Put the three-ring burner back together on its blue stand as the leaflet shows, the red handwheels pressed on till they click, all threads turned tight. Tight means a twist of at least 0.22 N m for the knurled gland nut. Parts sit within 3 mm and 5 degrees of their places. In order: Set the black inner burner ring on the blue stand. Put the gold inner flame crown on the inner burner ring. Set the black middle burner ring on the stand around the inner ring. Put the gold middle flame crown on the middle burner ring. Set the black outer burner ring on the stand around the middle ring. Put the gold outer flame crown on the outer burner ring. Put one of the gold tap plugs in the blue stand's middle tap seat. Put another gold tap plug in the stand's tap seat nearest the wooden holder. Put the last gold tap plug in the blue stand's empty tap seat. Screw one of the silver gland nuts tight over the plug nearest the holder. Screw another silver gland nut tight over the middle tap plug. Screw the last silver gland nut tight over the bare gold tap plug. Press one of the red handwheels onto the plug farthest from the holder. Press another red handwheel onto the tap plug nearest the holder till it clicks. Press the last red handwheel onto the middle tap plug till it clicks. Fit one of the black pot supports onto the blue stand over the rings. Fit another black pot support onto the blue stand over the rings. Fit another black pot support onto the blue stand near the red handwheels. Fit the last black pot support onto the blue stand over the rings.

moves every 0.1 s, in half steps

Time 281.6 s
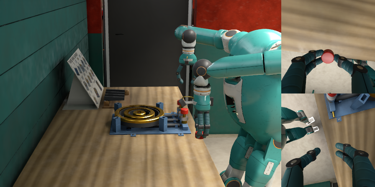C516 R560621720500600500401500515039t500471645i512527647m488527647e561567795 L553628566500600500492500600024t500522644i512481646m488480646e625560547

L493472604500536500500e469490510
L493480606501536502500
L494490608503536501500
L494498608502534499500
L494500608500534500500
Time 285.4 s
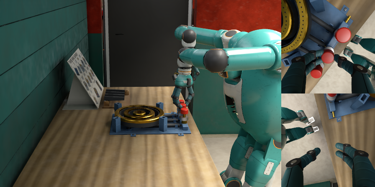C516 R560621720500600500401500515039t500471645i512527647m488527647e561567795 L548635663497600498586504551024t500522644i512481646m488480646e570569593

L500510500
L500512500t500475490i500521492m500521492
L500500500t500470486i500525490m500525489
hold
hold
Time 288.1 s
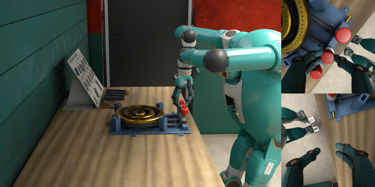C516 R560621720500600500401500515039t500471645i512527647m488527647e561567795 L548635663497600498586504551023t500521644i512481646m488480646e570570593

L499500498
hold
hold
L499498498
hold
hold
L500500500
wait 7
L500498500t500476490i500520493m500519493
Lt500493498i500506499m500506499
L499498498t500501500i500499500m500499500
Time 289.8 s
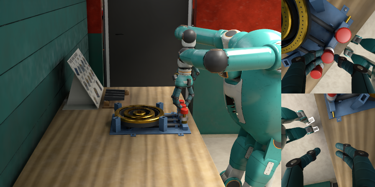C516 R560621720500600500401500515039t500471645i512527647m488527647e561567795 L548635663497600498586504551025t500522644i512480646m488480646e570569593

Lt500502500i500498500m500498500
Lt500502499i500497499m500497499
Lt500502500i500497500m500497500
Li500497500
L500498500t500501500i500498500m500498500
Li500497500m500498500
L500492500t500497501i500502500m500503500
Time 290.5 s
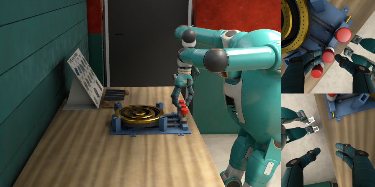C516 R560621720500600500401500515039t500471645i512527647m488527647e561567795 L548634663497600498586504551034t500526644i512475646m488475646e570569593

L500482500t500497501i500503500
L501472502t500497501
L501470502t500496499i500504499m500503499
L500474500t500488496i500509498m500509498
L499482498t500500501i500500501m500500501
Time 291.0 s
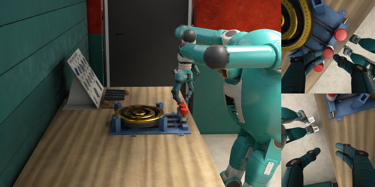C516 R560621720500600500401500515039t500471645i512527647m488527647e561567795 L548628663497600498586504551025t500522645i512479646m488479646e570566593

L499490498t500503501i500498501m500498501
Lt500506502
hold
hold
hold
B504499494
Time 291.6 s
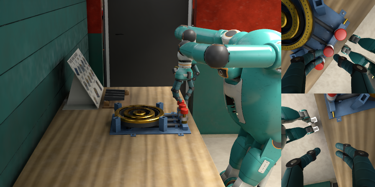C516 R560621720500600500401500515039t500471645i512527647m488527647e561567795 L548627663497600498586504551026t500522645i512479647m488479646e570565593

B511496482
B521491467
B530487453
B537484442
B542482433
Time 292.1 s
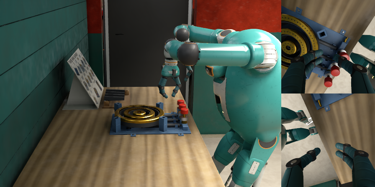C516 R552621736500600500405500531039t500471645i512527647m488527647e564567808 L531627681497600498593504537026t500522645i512479647m488479646e546565606

B545480428
B545480426
B544480429
B541482434
B536484442
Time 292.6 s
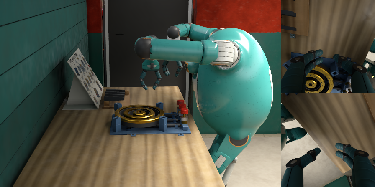C516 R543621765500600500416500554039t500471645i512527647m488527647e574567831 L509627717496600499599504511026t500522645i512479647m488479646e504565641

B529487452
B521491466
B512496481
hold
hold
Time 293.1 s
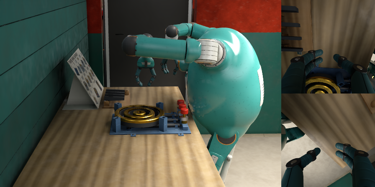C516 R543621774500600500421500561039t500471645i512527647m488527647e580567839 L504627730496600499600504503026t500522645i512479647m488479646e489565658

hold
hold
hold
hold
hold
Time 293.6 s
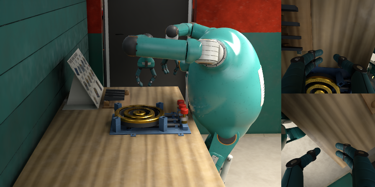C516 R543621774500600500421500561039t500471645i512527647m488527647e580567839 L504627730496600500600504503026t500522645i512479647m488479646e490565658

hold
hold
L496500500500496500500
L487502498500488500500
L469504497500472500500
L448506496503456501500
